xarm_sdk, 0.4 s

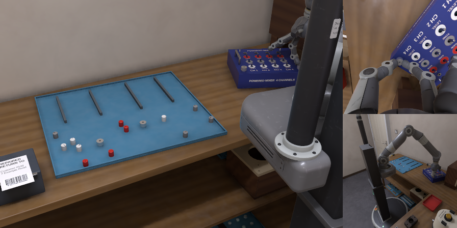R 557 -312 903, 4 2 -100, 94 33 5, 8, tips 0 -17 176, 30 125 157, 0 15 178, -30 125 156. Base. Camera -567 600 1549, 79 -28 -55, -33 -94 0
arm.set_servo_cartesian([557.0, -311.8, 902.6, 177.3, 0.0, 109.4])
arm.set_gripper_position(46)
arm.move_thumb(0.0, -16.9, 175.9)
arm.move_index(30.3, 124.8, 156.7)
arm.move_middle(0.0, 14.6, 178.0)
arm.move_ring(-30.3, 124.7, 156.5)
base.move(0.0, 0.0, 0.0)

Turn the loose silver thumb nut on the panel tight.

arm.set_servo_cartesian([556.0, -312.4, 898.6, 177.4, -0.4, 103.1])
arm.set_gripper_position(44)
arm.move_thumb(0.0, -16.6, 176.2)
arm.move_index(30.3, 124.4, 156.4)
arm.move_middle(0.0, 14.2, 178.6)
arm.move_ring(-30.3, 124.7, 156.4)
